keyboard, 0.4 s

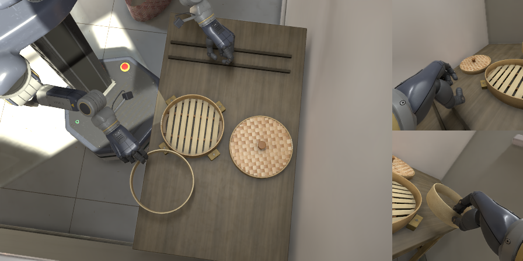R -190 1354 214, 32 86 -40, 54 -51 -66, 1, tips 16 37 124, 25 54 125, 8 53 126, -10 43 56, -22 42 51. L 67 1326 533, 8 86 -50, -77 37 52, 12, tips 17 -28 106, 18 -66 108, 6 -44 74, -10 -40 66, -21 -39 59. Base. Camera 1463, -1 98 22, 100 1 0

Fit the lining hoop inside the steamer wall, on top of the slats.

R> d16 r63 w38 k2 q8 l1 x1 index 0 1 0
